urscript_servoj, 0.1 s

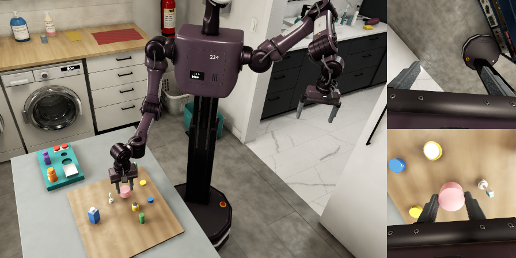R joints 8 4 -3 87 42 -96 109, 477 -276 62, 0 0 -100, 52 -85 0, 46. L joints 23 135 -16 120 -77 41 109, 308 452 451, 0 0 -100, 0 -100 0, 110. Torso joints 912. Base. Camera 1331 112 1085, -79 -10 -60, -16 99 5
servoj([0.1387, 0.0672, -0.0589, 1.5218, 0.7378, -1.6813, 1.9087]) # right
rq_move(149) # right
servoj([0.3959, 2.3570, -0.2875, 2.0963, -1.3459, 0.7184, 1.9043]) # left
rq_move(0) # left
set_torso([0.912])
set_base([0.000, 0.000, 0.0000])

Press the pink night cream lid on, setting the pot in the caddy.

servoj([0.1086, 0.1012, 0.0018, 1.5799, 0.7286, -1.7243, 1.8592]) # right
rq_move(171) # right
servoj([0.3962, 2.3572, -0.2857, 2.0980, -1.3462, 0.7187, 1.9064]) # left
set_base([0.000, 0.000, -0.0001])
